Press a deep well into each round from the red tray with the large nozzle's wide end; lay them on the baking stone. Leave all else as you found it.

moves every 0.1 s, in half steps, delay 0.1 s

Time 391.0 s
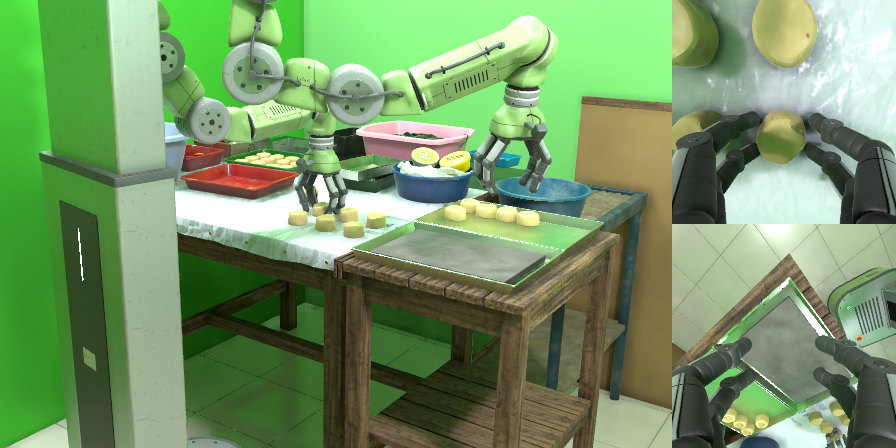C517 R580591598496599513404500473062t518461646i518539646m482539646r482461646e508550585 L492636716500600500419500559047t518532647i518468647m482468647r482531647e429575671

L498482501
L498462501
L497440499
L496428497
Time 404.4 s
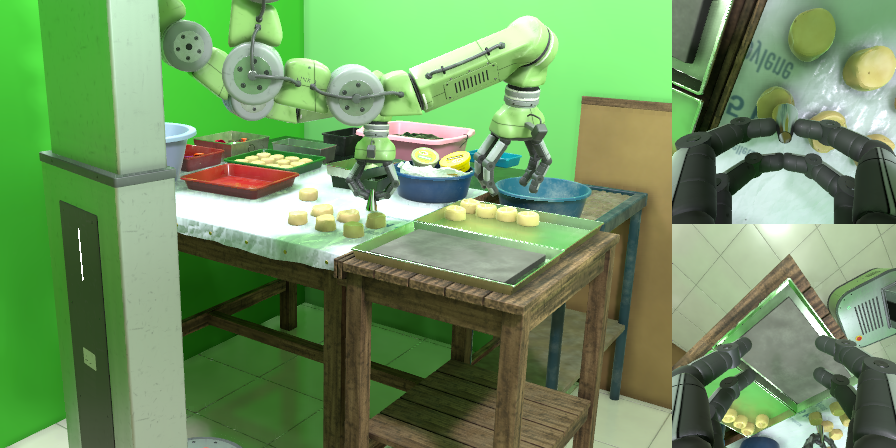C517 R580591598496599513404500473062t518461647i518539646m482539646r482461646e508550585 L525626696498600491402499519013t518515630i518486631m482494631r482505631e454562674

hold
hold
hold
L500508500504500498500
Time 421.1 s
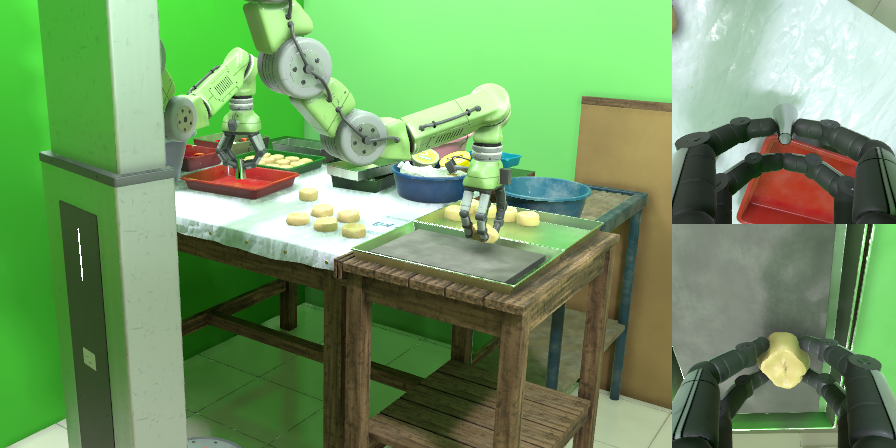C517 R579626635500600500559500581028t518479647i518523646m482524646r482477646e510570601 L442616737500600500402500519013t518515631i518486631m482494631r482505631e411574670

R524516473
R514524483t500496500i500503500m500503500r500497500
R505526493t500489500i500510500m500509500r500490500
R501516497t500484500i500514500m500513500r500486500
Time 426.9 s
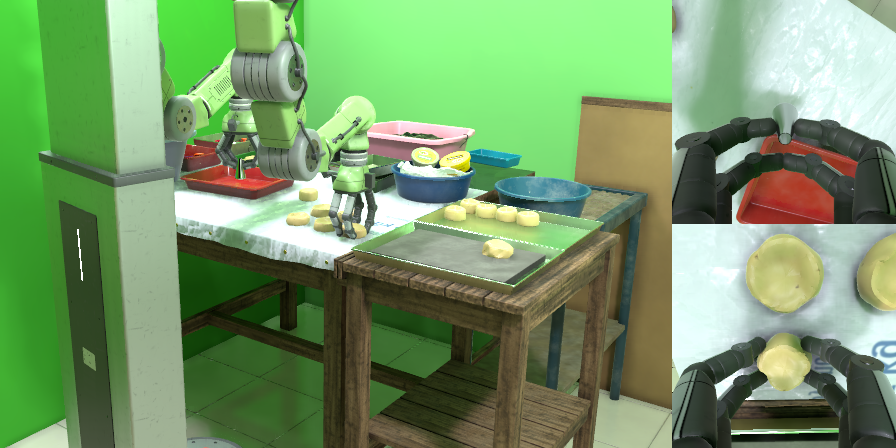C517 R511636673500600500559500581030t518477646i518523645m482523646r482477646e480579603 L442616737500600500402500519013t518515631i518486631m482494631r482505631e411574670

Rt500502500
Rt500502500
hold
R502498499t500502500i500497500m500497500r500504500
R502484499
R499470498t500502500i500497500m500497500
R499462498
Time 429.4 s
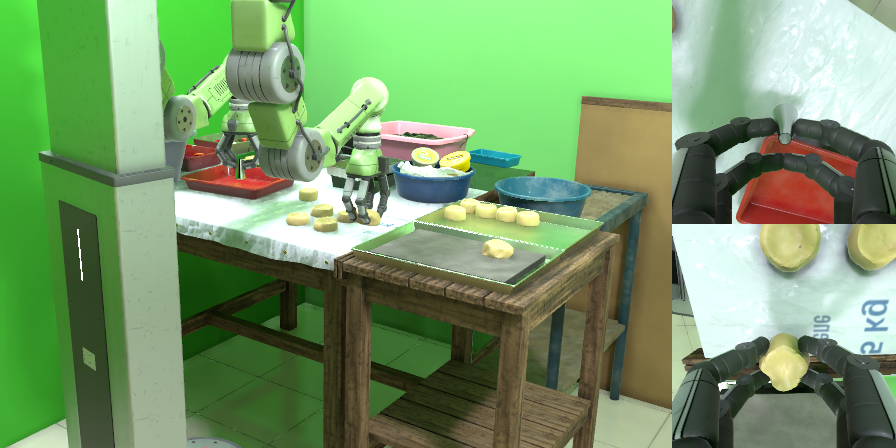C517 R524625660500600500559500581027t518479646i518522647m482522646r482478646e482579598 L442616737500600500402500519013t518515631i518486631m482494631r482505631e411574670

R580500417
R580498417
R580498417
R580500417
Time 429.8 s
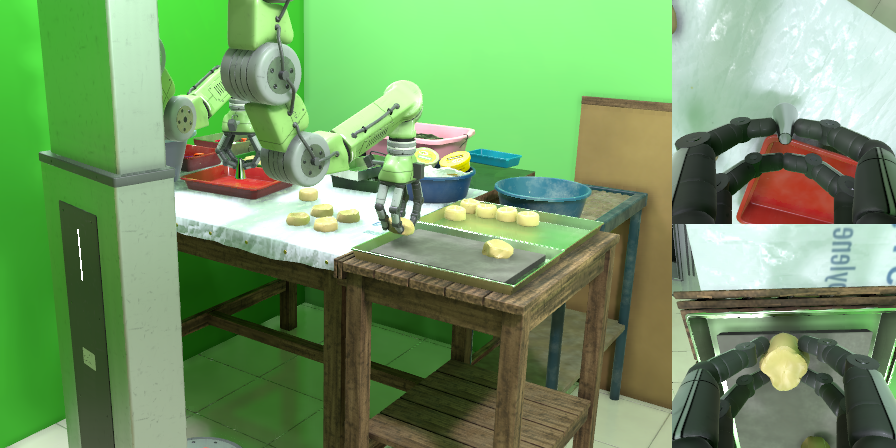C517 R539625645500600500559500581027t518479646i518522647m482522646r482478646e484579593 L442616737500600500402500519013t518515631i518486631m482494631r482505631e411574670

R580500417
R580498417
R578498418
R574500423
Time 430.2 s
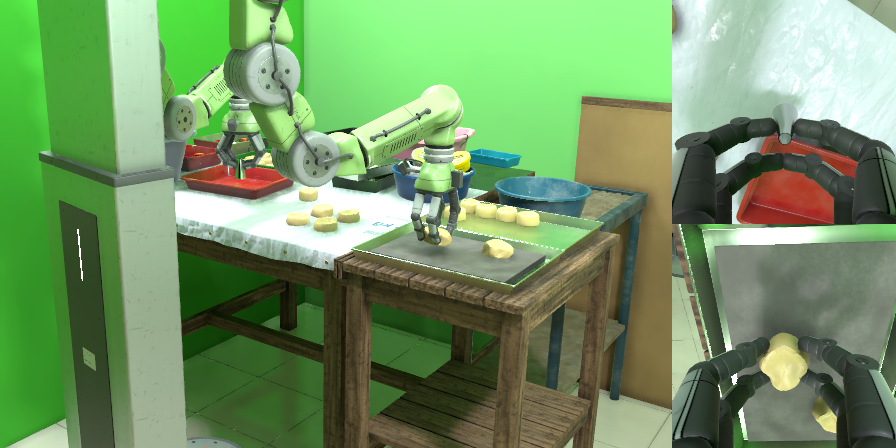C517 R558625625499600500559500581027t518479646i518522647m482522646r482478646e490578591 L442616737500600500402500519013t518515631i518486631m482494631r482505631e411574670

R561502437
R545504453
R533510464
R524516473
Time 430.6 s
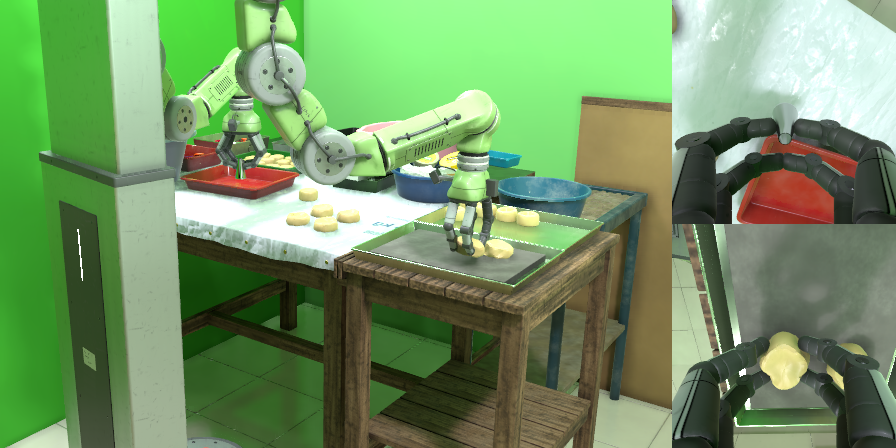C517 R568626615500600500559500581027t518479646i518522647m482522646r482478646e497576590 L442616737500600500402500519013t518515631i518486631m482494631r482505631e411574670

R514524483t500496500i500503500m500503500r500497500
R507524492t500489500i500511500m500511500r500489500
R501516497t500484500i500515500m500515500r500485500
Ri500513500m500513500r500487500
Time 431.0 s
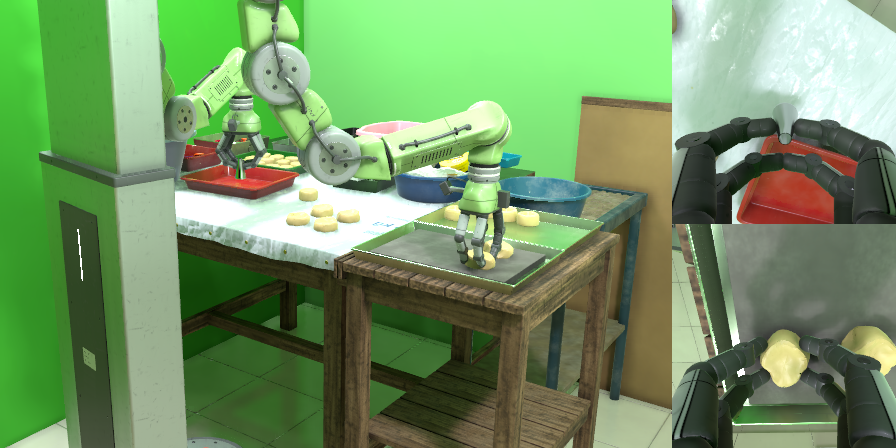C517 R571631612500600500559501581040t518472647i518527647m482527647r482473647e498577590 L442616737500600500402500519013t518515631i518486631m482494631r482505631e411574670

Ri500508500r500492500
hold
hold
hold
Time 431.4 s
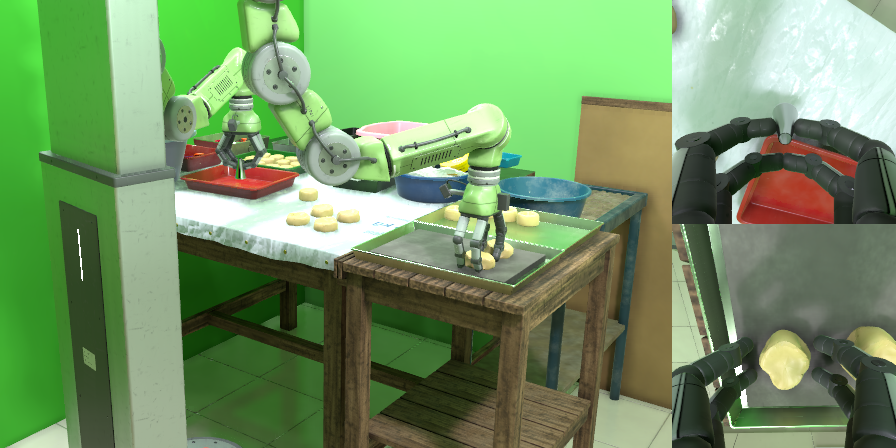C517 R571631612500600500559500581059t518462646i518538647m482537647r482462647e497577590 L442616737500600500402500519013t518515631i518486631m482494631r482505631e411574670

hold
hold
R497498499
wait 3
R498482501t500499500i500501500m500502500r500498500
R496466502
R491462509r500499500
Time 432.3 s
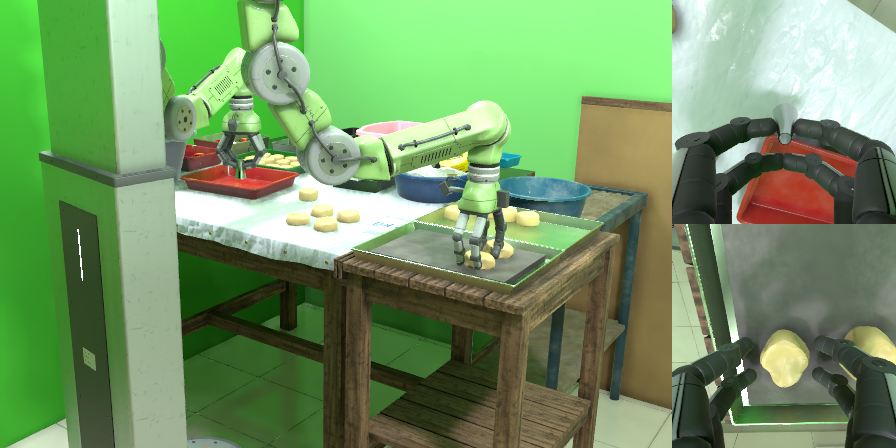C517 R571628612500600500559500581060t518462646i518538647m482538647r482461647e497576590 L442616737500600500402500519013t518515631i518486631m482494631r482505631e411574670

R482470521i500501500
R468476545
R452484570
R441492583
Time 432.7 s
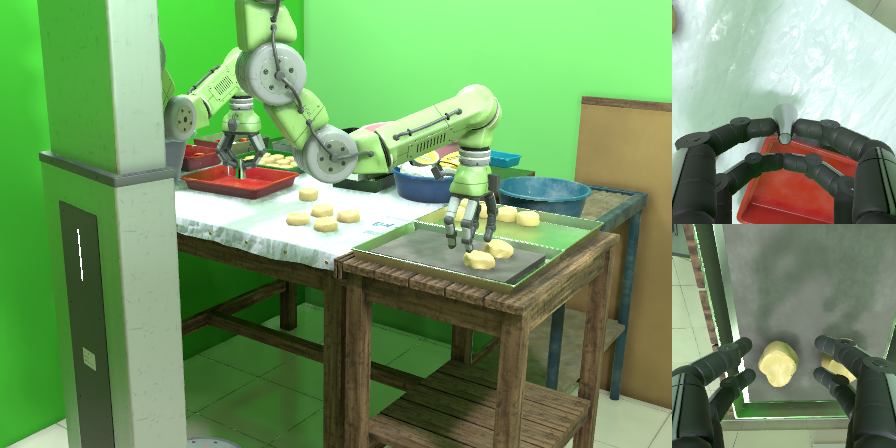C517 R563623624501600499559500581061t518462646i518539647m482539647r482461647e495576592 L442616737500600500402500519013t518515631i518486631m482494631r482505631e411574670

R437496589
R437498589
R437498589
R437500589
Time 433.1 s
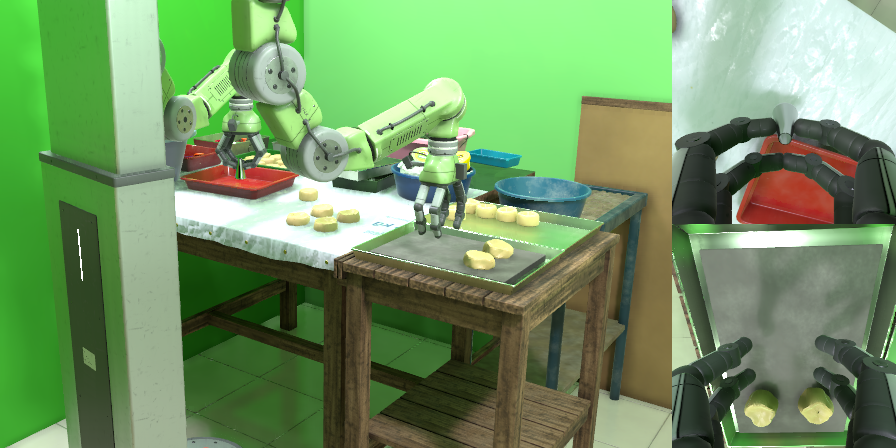C517 R551622641501600499559501581061t518462646i518539647m482539647r482461647e491577597 L442616737500600500402500519013t518515631i518486631m482494631r482505631e411574670

R436500590
R436500590503498501500
R437500589
R439500588
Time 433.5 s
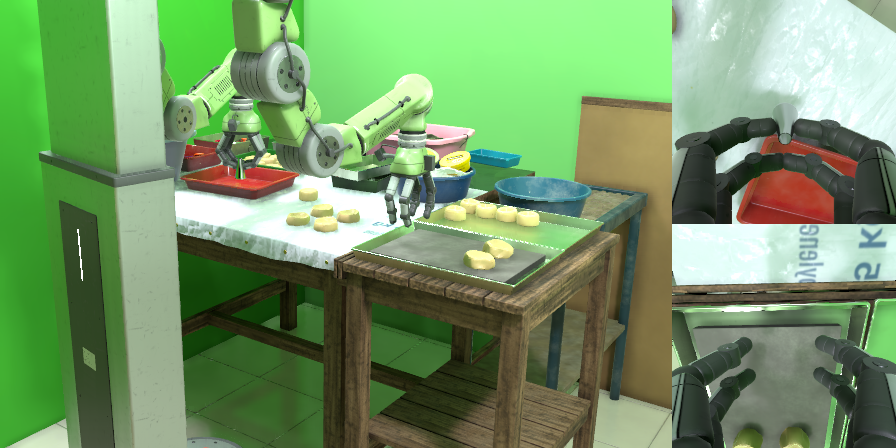C517 R538623661501600499558500581061t518462646i518539647m482539647r482461647e489576603 L442616737500600500402500519013t518515631i518486631m482494631r482505631e411574670

R439500588
R437498589
R437498589
R437498589
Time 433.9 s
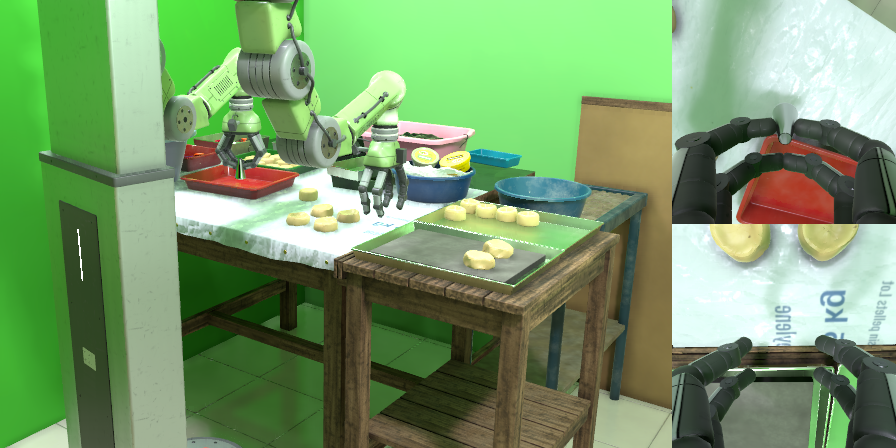C517 R523623683501600499558501581061t518462646i518539647m482539647r482461647e488574614 L442616737500600500402500519013t518515631i518486631m482494631r482505631e411574670

R438500587
R442498585
R449498576
R460498556
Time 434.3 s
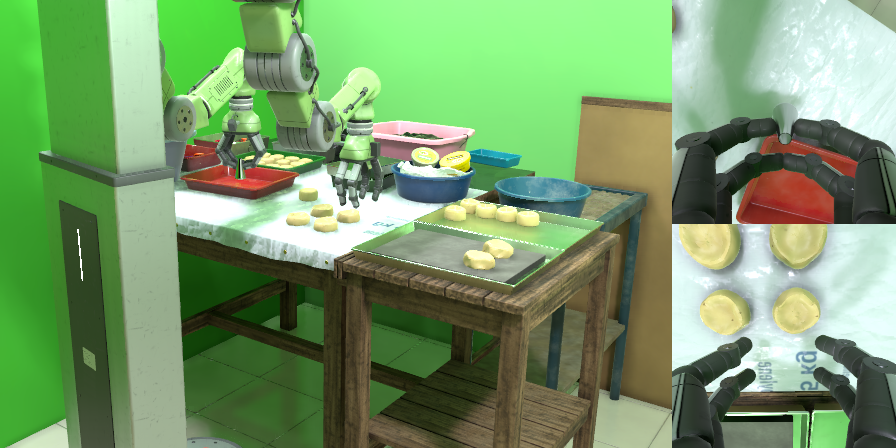C517 R511623700501600499558501581061t518462646i518539647m482539647r482461647e487568626 L442616737500600500402500519013t518515631i518486631m482494631r482505631e411574670

R474498535
R488498516
hold
hold
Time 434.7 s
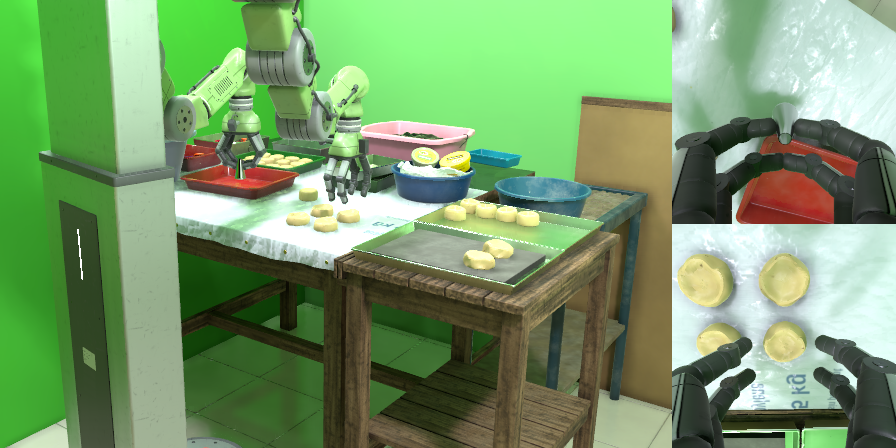C517 R508623704500600500558500581061t518462646i518539647m482539647r482461647e486566630 L442616737500600500402500519013t518515631i518486631m482494631r482505631e411574670

hold
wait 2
R501498497
R503498496
hold
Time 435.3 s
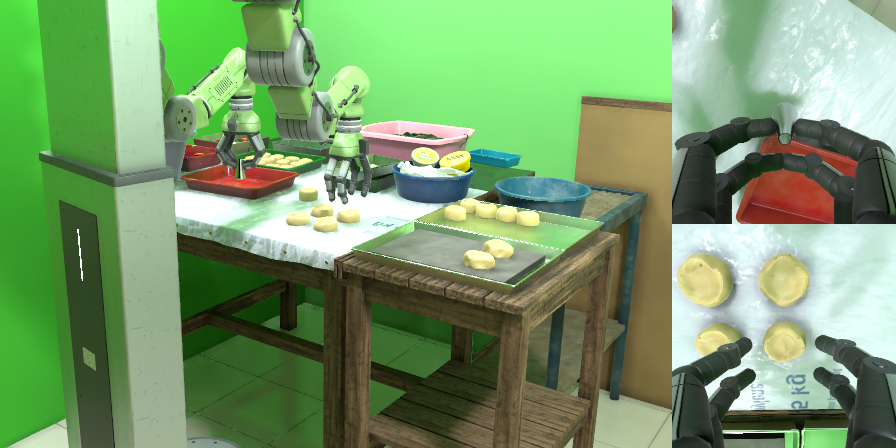C517 R509623704500600500558500581061t518462646i518539647m482539647r482461647e486566630 L442616737500600500402500519013t518515631i518486631m482494631r482505631e411574670

hold
hold
R499510498t500502500i500497500m500497500r500503500
R499524498t500504500i500494500m500494500r500506500
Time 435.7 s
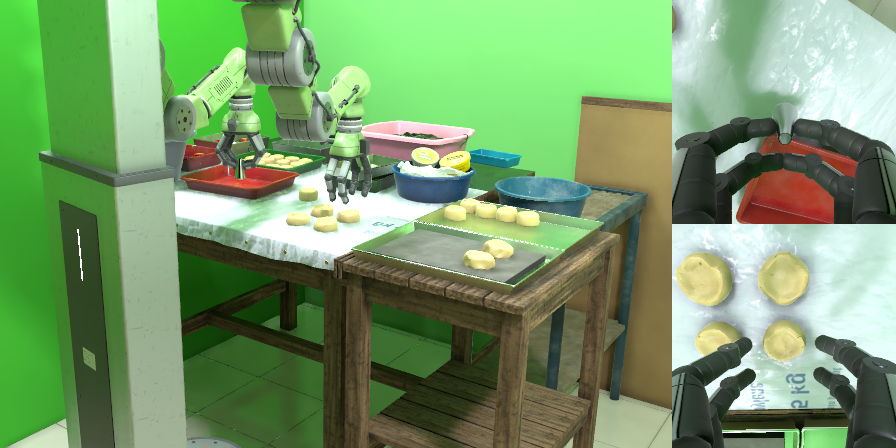C517 R509623704500600500558500581061t518462646i518539647m482539647r482461647e486566630 L442616737500600500402500519013t518515631i518486631m482494631r482505631e411574670

R499534498t500501500i500498500m500498500r500502500
R497536499
R499536498t500499500
R501528497t500503500i500497500m500497500r500503500
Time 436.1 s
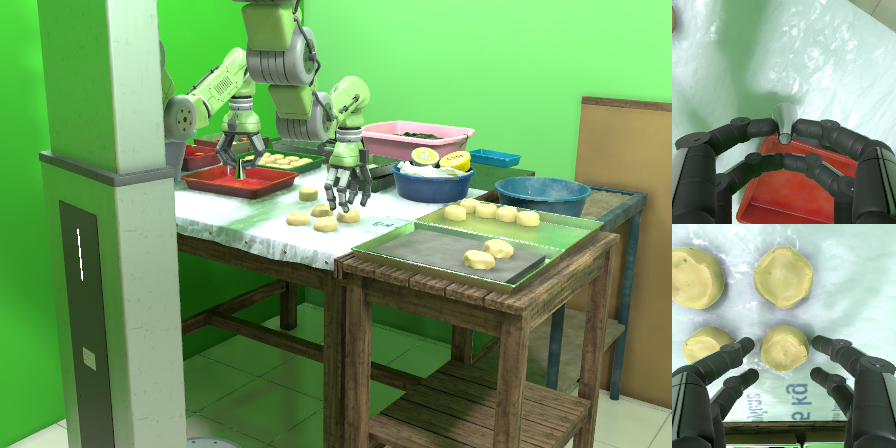C517 R509631704500600499558500581057t518463646i518536647m482536647r482464647e486566630 L442616737500600500402500519013t518515631i518486631m482494631r482505631e411574670

R501524497t500509500i500491500m500491500r500509500
R501520497t500501500i500498500m500498500r500502500
R499512498t500504500i500494499m500494499r500506499
Rt500503500i500496500m500496500r500504500
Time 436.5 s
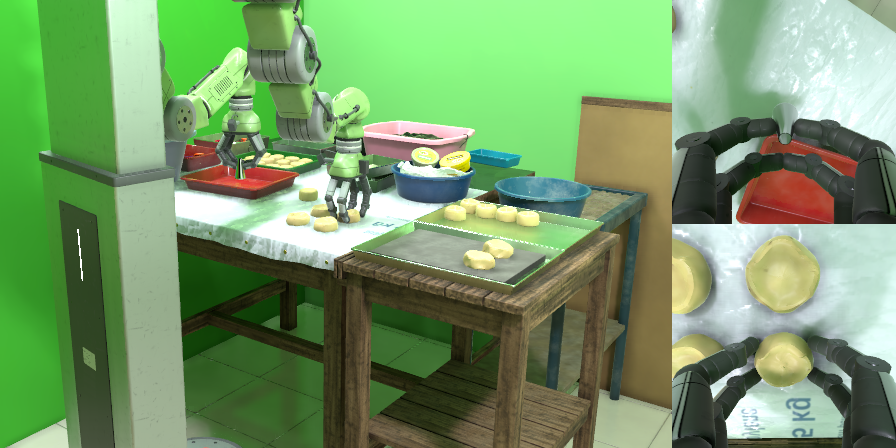C517 R509636704500600500558500581047t518467646i518531646m482532646r482468647e486566630 L442616737500600500402500519013t518515631i518486631m482494631r482505631e411574670

Ri500495500m500495500r500505500
R500500496t500505500m500496500r500504500
Rt500503499i500496499m500496499r500504499
Rt500504499i500495499m500494499r500506499
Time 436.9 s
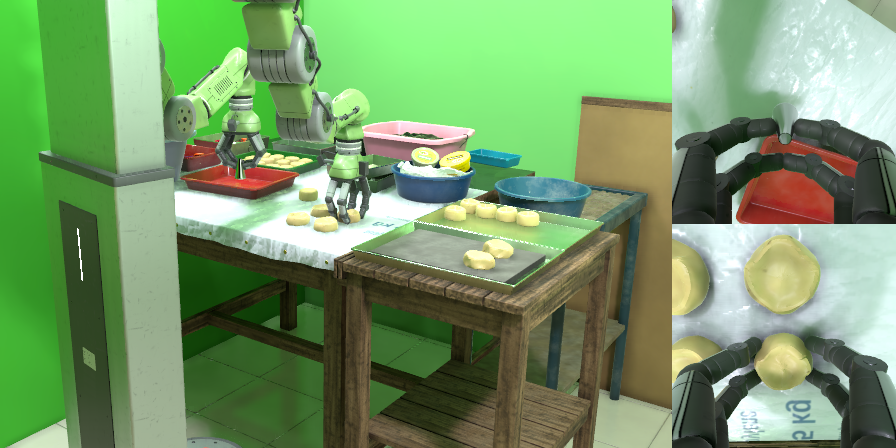C517 R509636704500600500558500581038t518473646i518527646m482527646r482472646e486566630 L442616737500600500402500519013t518515631i518486631m482494631r482505631e411574670

Ri500494499r500506499
hold
Rt500502500
Rt500503500m500496500r500504500
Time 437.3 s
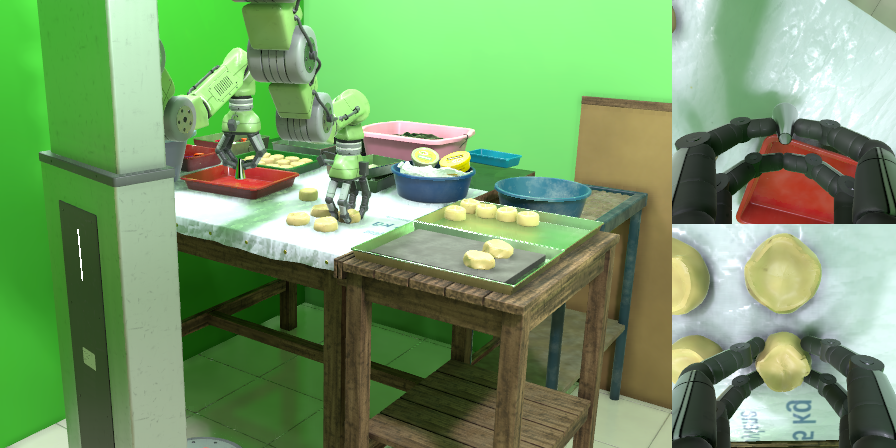C517 R509636704500600500558500581032t518475646i518523646m482524646r482475646e486567630 L442616737500600500402500519013t518515631i518486631m482494631r482505631e411574670

Ri500497500
Ri500496500r500504500
Rt500502500i500497500
R499498498
R499484498i500499500m500498500r500502500
R501470497
R501462497m500499500
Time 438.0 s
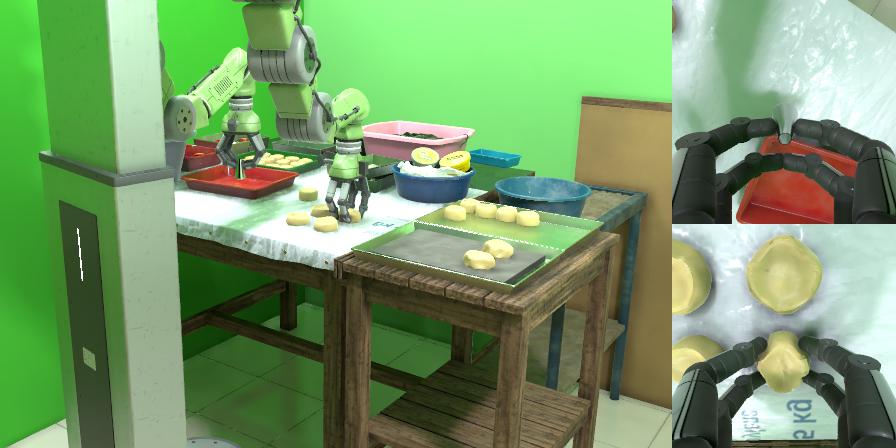C517 R509634704500600500558500581030t518477646i518522646m482523646r482477646e486567630 L442616737500600500402500519013t518515631i518486631m482494631r482505631e411574670

R499464498
R499476498r500501500
hold
hold
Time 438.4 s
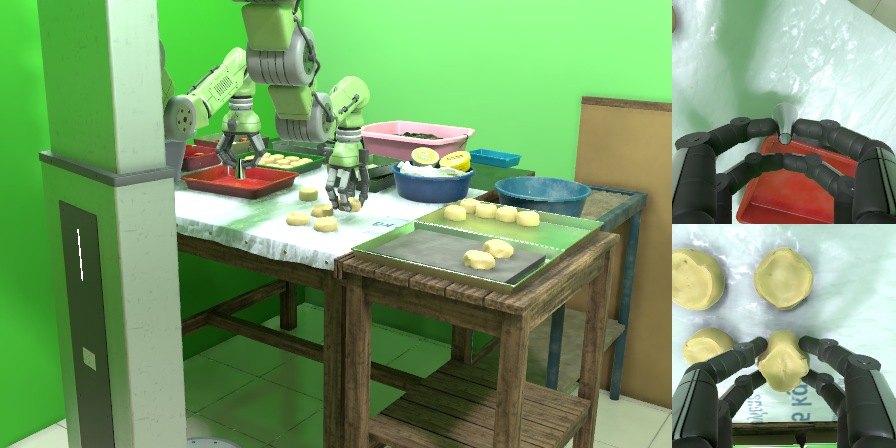C517 R509629704500600500558500581030t518477646i518522646m482523647r482476647e486566630 L442616737500600500402500519013t518515631i518486631m482494631r482505631e411574670

hold
R509488488
R520478475
R540480453
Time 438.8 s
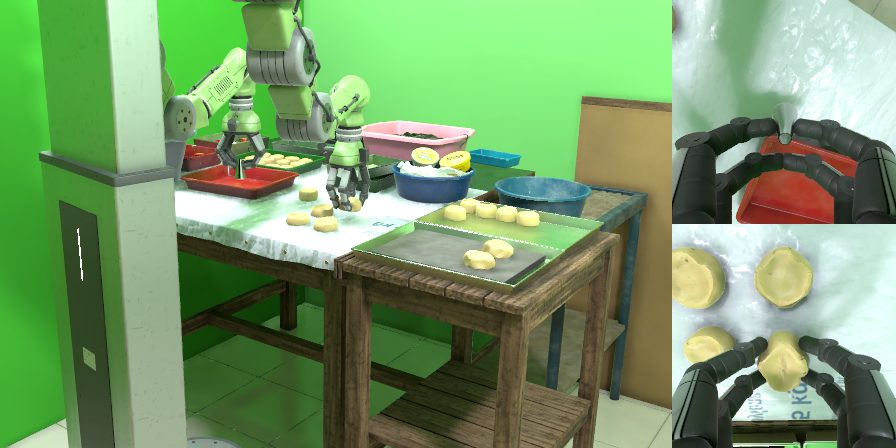C517 R510627703500600500558500581030t518477646i518522646m482523647r482476647e486567628 L442616737500600500402500519013t518515631i518486631m482494631r482505631e411574670

R560488435
R573496421
R577498416
R579498415
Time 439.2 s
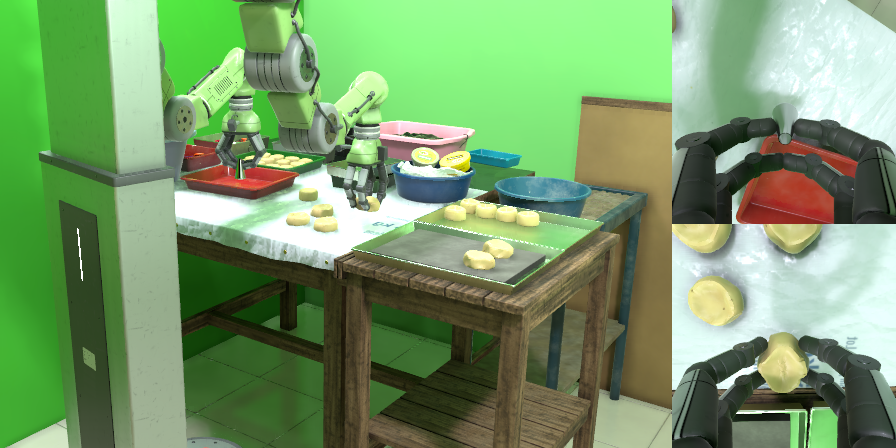C517 R523625689500600501558499581030t518477646i518522646m482523647r482476647e490572618 L442616737500600500402500519013t518515631i518486631m482494631r482505631e411574670

R577498416
R577498416
R577500416
R577500416
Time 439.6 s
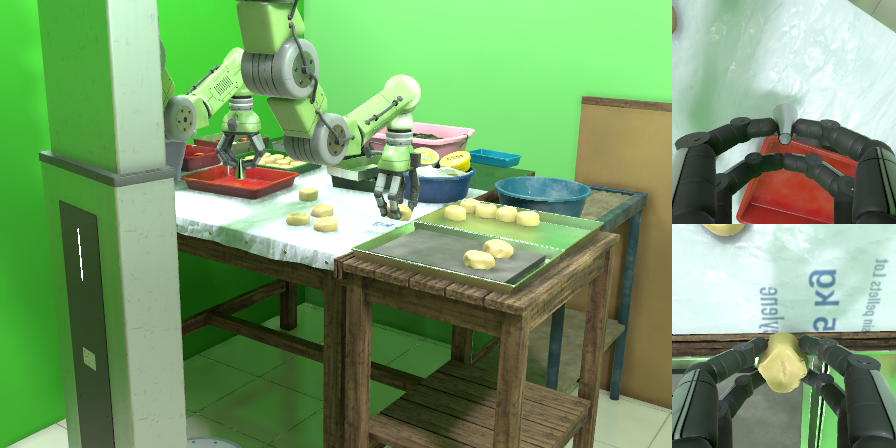C517 R542625669500600501558499581029t518477646i518522646m482523647r482476647e493574609 L442616737500600500402500519013t518515631i518486631m482494631r482505631e411574670

R575500417
R575498420
R572498424
R557502439
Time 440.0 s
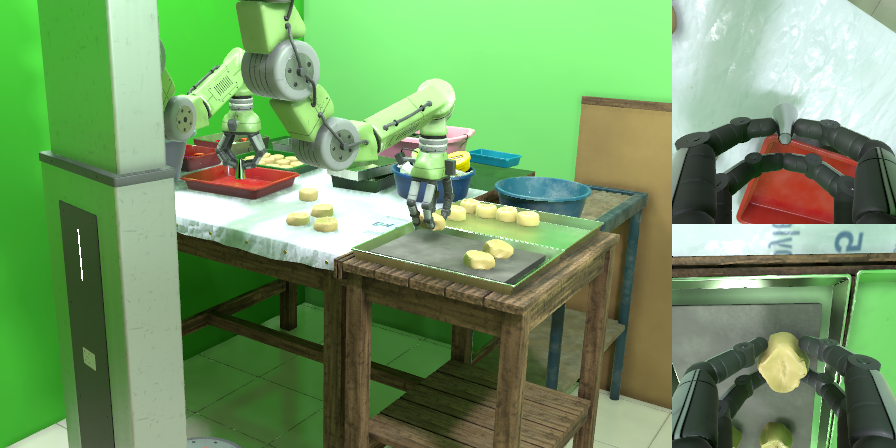C517 R556625653500600501558500581029t518477646i518522646m482523647r482476647e498574603 L442616737500600500402500519013t518515631i518486631m482494631r482505631e411574670

R543506453499502498500
R531510465
R523516471t500500501i500500501
R514524483t500496500i500504500m500503500r500497500
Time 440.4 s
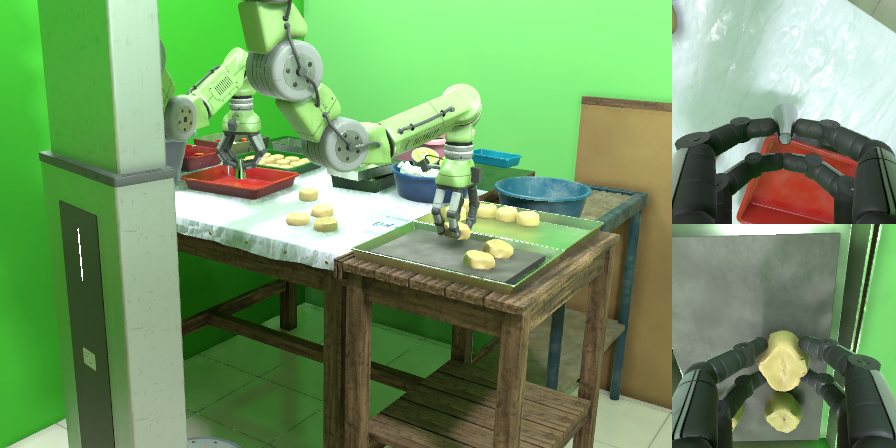C517 R565627644500600500559500581029t518477646i518522646m482523647r482477647e501574601 L442616737500600500402500519013t518515631i518486631m482494631r482505631e411574670

R505526493500500500500t500490500i500510500m500510500r500490500
R501516497t500486500i500514500m500514500r500486500
Ri500512500m500512500
hold
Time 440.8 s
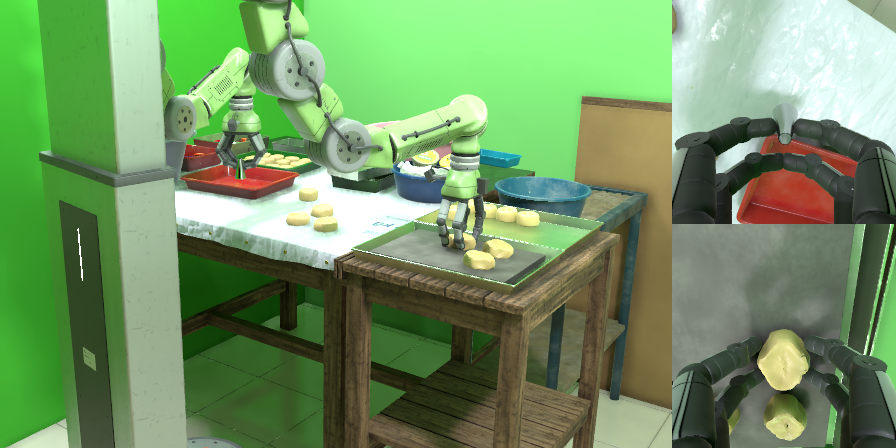C517 R566632642500600500559500581051t518466647i518533647m482533647r482467647e501574601 L442616737500600500402500519013t518515631i518486631m482494631r482505631e411574670

L499498498
hold
Ri500501500
hold
R497498499
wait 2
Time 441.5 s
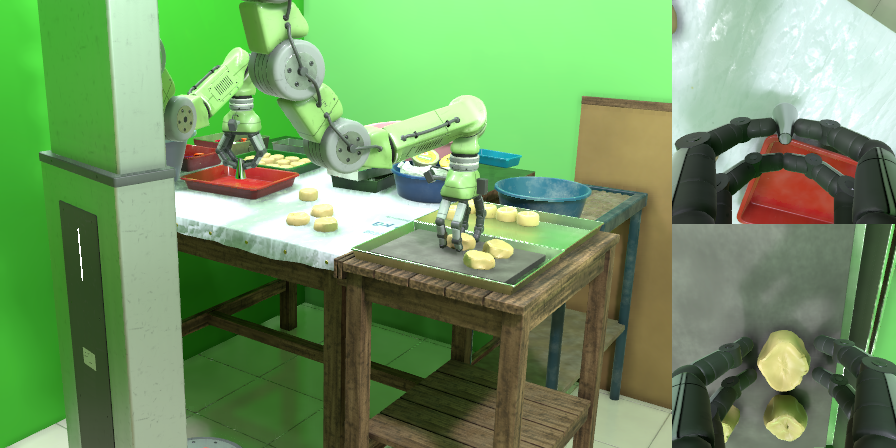C517 R566631642500600500559500581060t518462647i518538647m482538647r482463647e501574601 L442616737500600500402500519013t518515631i518486631m482494631r482505631e411574670

hold
R499484498t500499500i500501500m500501500r500498500
R497468499
R491464505t500499500
R479468512i500501500m500501500
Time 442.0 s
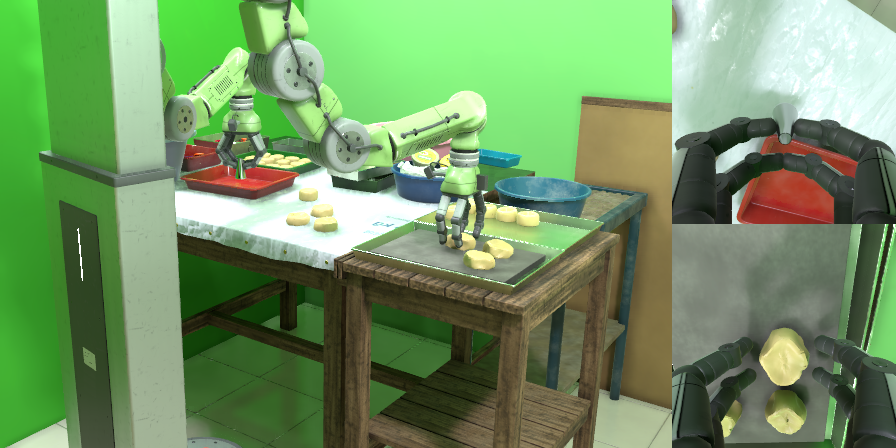C517 R566626643500600500559499581061t518462647i518538647m482538647r482461647e501574601 L442616737500600500402500519013t518515631i518486631m482494631r482505631e411574670

R454476525
R432484538500498500500
R416490546498496501500
R410494552498496501500
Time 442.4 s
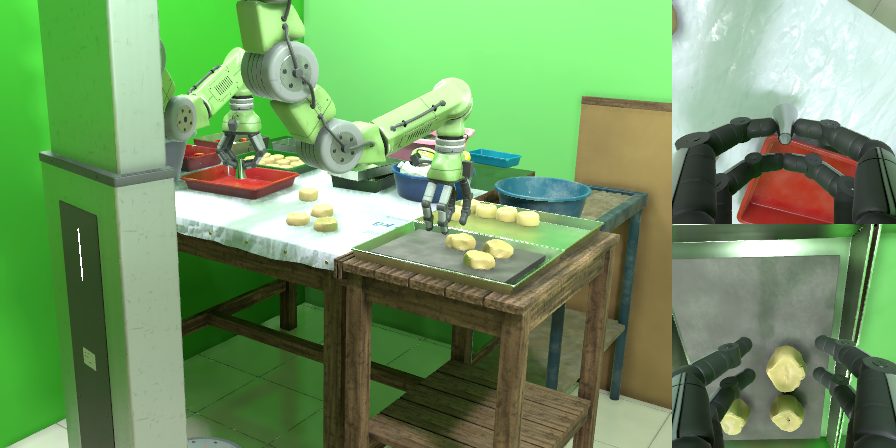C517 R555623649501600500558500581062t518461647i518539647m482539647r482461647e494575602 L442616737500600500402500519013t518515631i518486631m482494631r482505631e411574670

R408498553501496502500
R408500553
R408500553501498502500
R410500552501496502500
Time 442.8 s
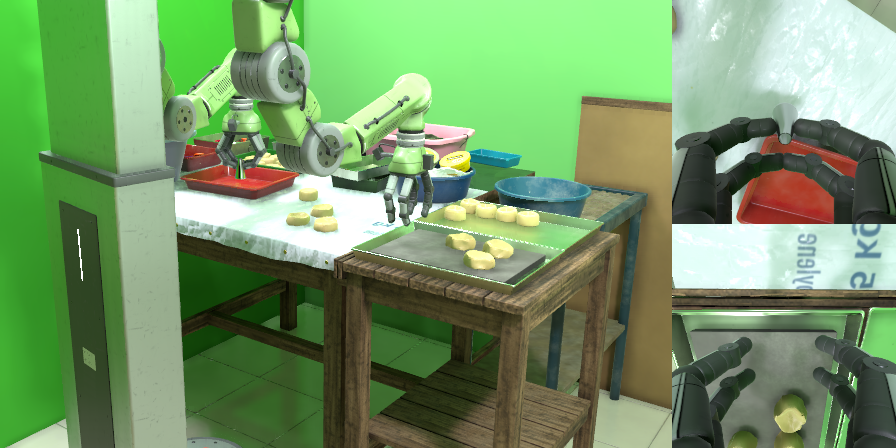C517 R535623661500600500556500583062t518461647i518539647m482539647r482461647e487577603 L442616737500600500402500519013t518515631i518486631m482494631r482505631e411574670

R410502552
R407502551501498502500
R408500553500496500500
R410500552
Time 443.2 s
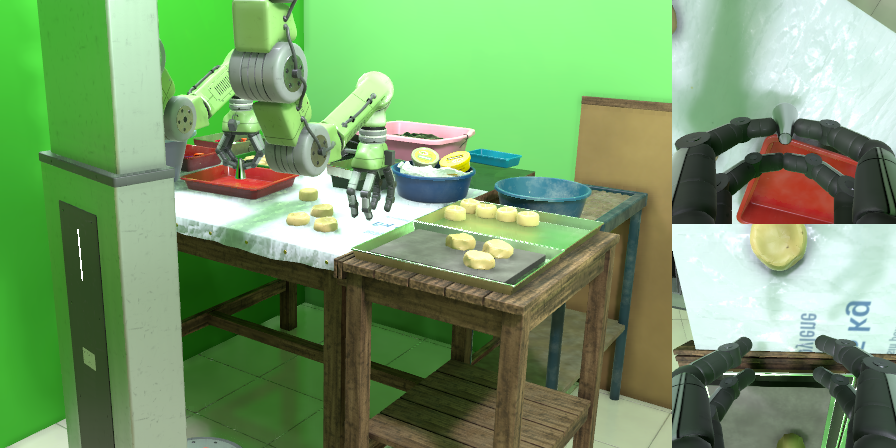C517 R516623673500600500554500584062t518461647i518539647m482539647r482461647e482577606 L442616737500600500402500519013t518515631i518486631m482494631r482505631e411574670

R415500549501498502500
R425498542
R444498531503498501500
R462500519
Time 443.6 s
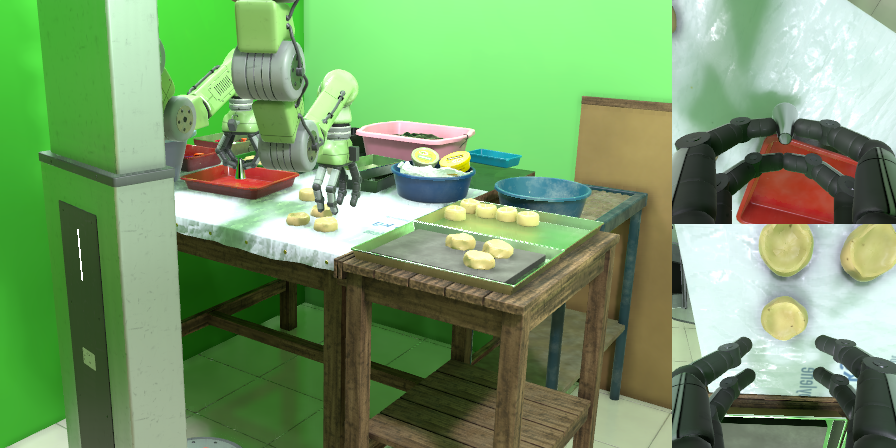C517 R498623683501600499553500585062t518461647i518539647m482539647r482461647e478576610 L442616737500600500402500519013t518515631i518486631m482494631r482505631e411574670

R482498508501498502500
R495498503
hold
hold
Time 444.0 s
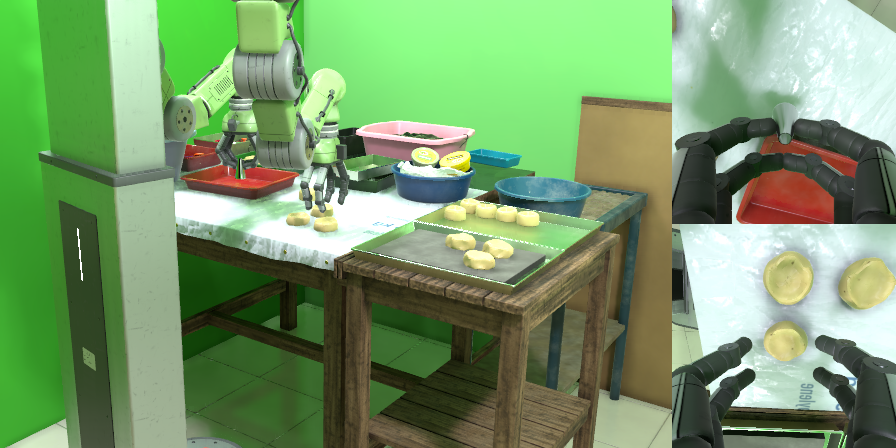C517 R495623685500600500552500586062t518461647i518539647m482539647r482461647e478576612 L442616737500600500402500519013t518515631i518486631m482494631r482505631e411574670

hold
hold
R503498496
hold
hold
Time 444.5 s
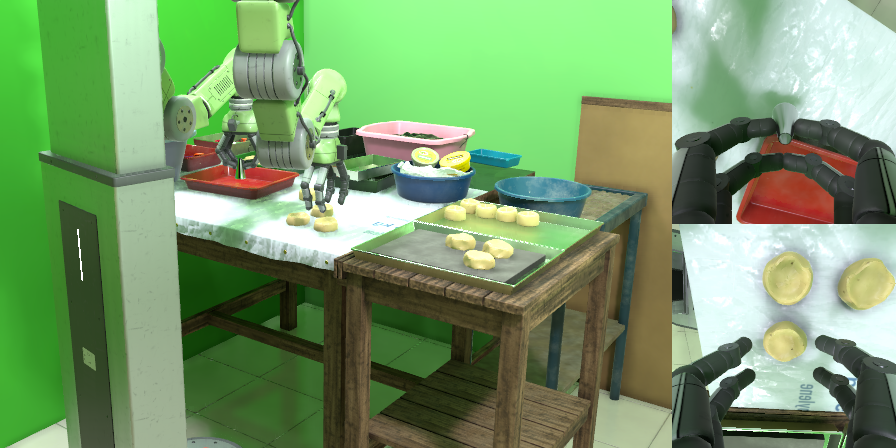C517 R496623685500600500552500586062t518461647i518539647m482539647r482461647e478576611 L442616737500600500402500519013t518515631i518486631m482494631r482505631e411574670

hold
R499510498t500502500i500497500m500497500r500503500
R499524498t500504499i500494499m500494499r500506499
R497534499t500502500i500498500m500498500r500502500
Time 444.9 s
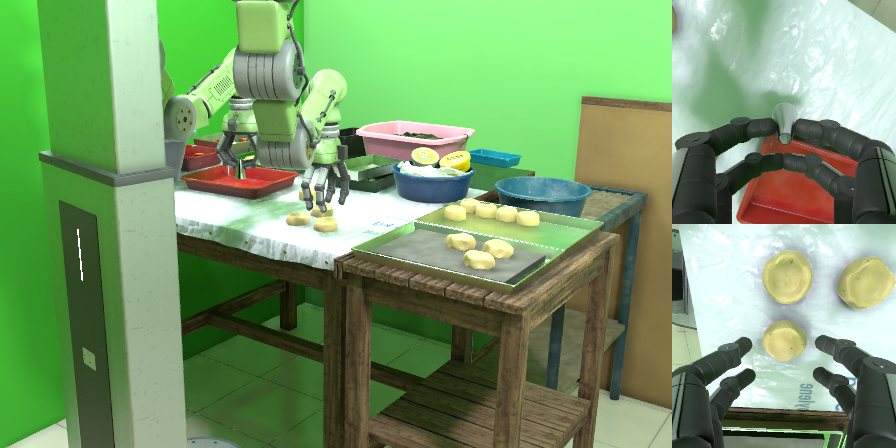C517 R496626685500600500552500586058t518463647i518537647m482536646r482463647e478576611 L442616737500600500402500519013t518515631i518486631m482494631r482505631e411574670

R497538499
R499534498
R499528498t500503500i500497500m500497500r500503500
R499526498t500509500i500491500m500491500r500509500
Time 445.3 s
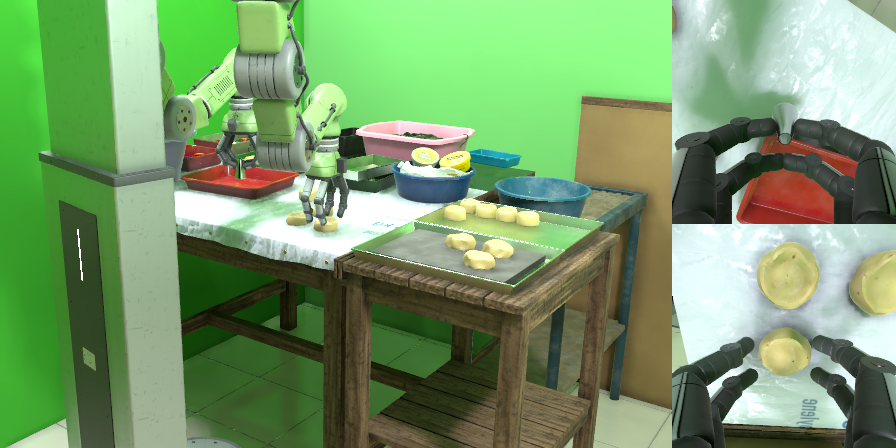C517 R495632685500600499552500586057t518464647i518536647m482536647r482464647e478577611 L442616737500600500402500519013t518515631i518486631m482494631r482505631e411574670

R499522498t500502500i500497500m500497500r500503500
Rt500504499i500494499m500494499r500506499
R500504496t500504500i500497500m500496500r500503500
Ri500495500m500495500r500505500
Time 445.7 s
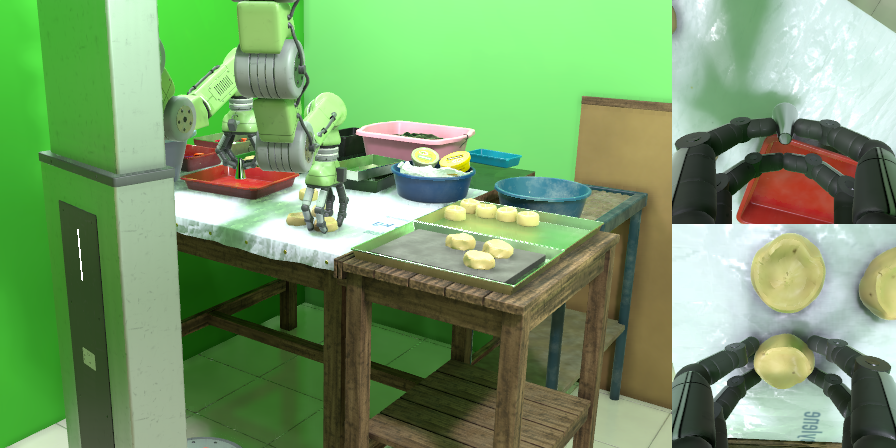C517 R495636685500600500552500586044t518470646i518529646m482530646r482470646e478577610 L442616737500600500402500519013t518515631i518486631m482494631r482505631e411574670

Rt500504500r500504500
Rt500503499i500495499m500495499r500505499
Rt500504499i500494499m500494499r500506499
hold
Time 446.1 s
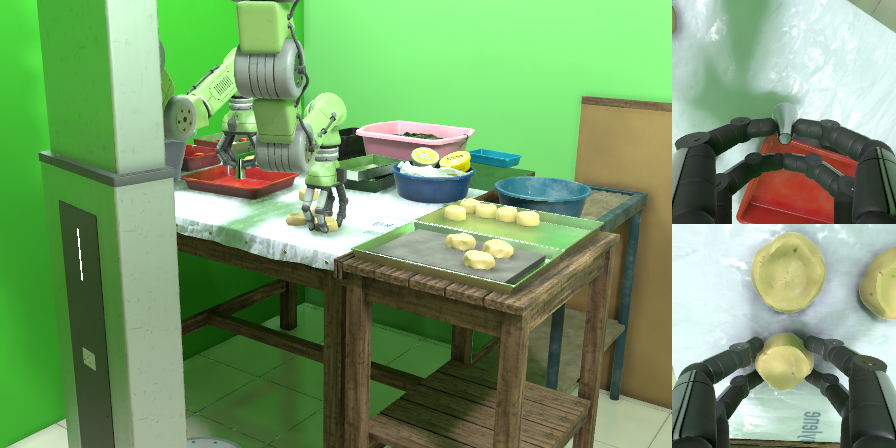C517 R495636685500600500552500586037t518474646i518526646m482527646r482473646e478577610 L442616737500600500402500519013t518515631i518486631m482494631r482505631e411574670

hold
Ri500496499m500495499r500504499
Rt500503499i500496499
Rt500503500
Rr500503500
Ri500497500m500497500r500503500
R499496498
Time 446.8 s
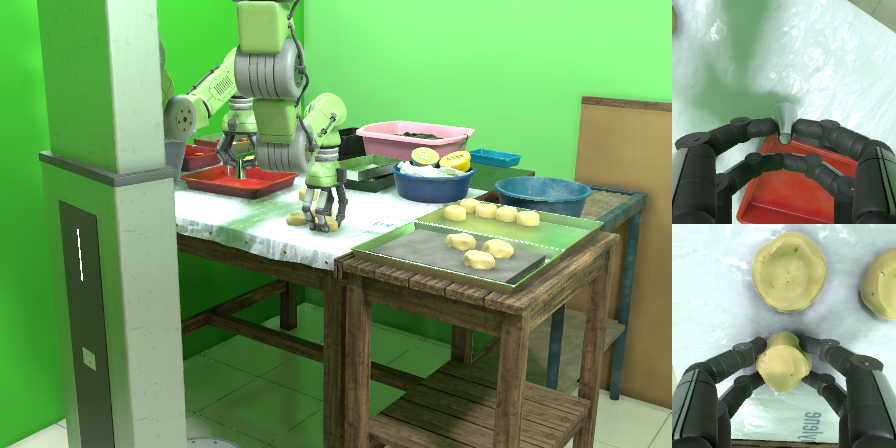C517 R495636685500600500552500586030t518477646i518523646m482523645r482477646e478577610 L442616737500600500402500519013t518515631i518486631m482494631r482505631e411574670

R500484500i500498500m500498500r500502500
R502470499i500499500
R501462497m500499500r500501500
R499464498
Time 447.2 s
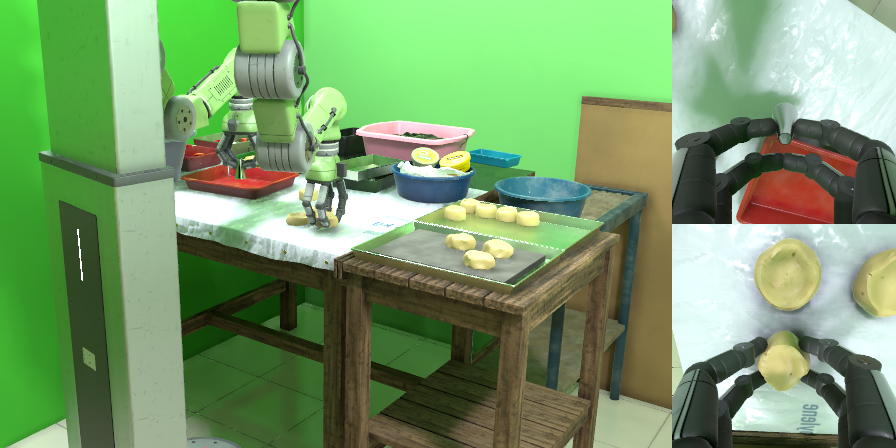C517 R495630685500600500552500586030t518477646i518522646m482523646r482477646e478577610 L442616737500600500402500519013t518515631i518486631m482494631r482505631e411574670

R499478498
Rt500500501
Ri500500501m500499500
hold
Rt500501499i500499500
Rt500502499
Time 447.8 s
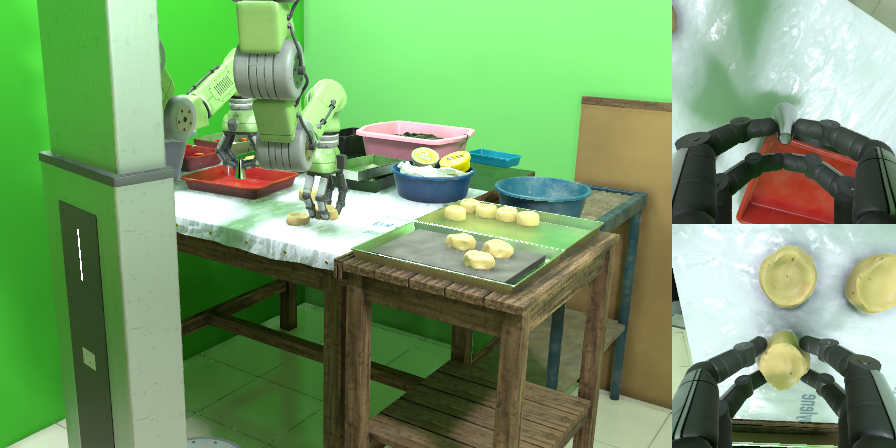C517 R495629685500600500552500586031t518477647i518523647m482523646r482477646e478577611 L442616737500600500402500519013t518515631i518486631m482494631r482505631e411574670

R501496497
R508488489
R521480477
R543482453500502500500
R560488435
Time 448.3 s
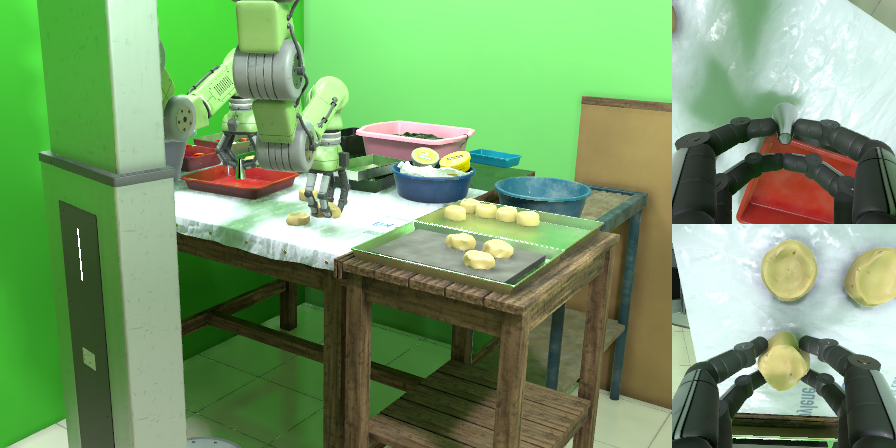C517 R498626682500600500552500586030t518477647i518523647m482523646r482477646e479577607 L442616737500600500402500519013t518515631i518486631m482494631r482505631e411574670

R571494422500504500500
R578498418500504500500
R580500417
R577500416497504499500
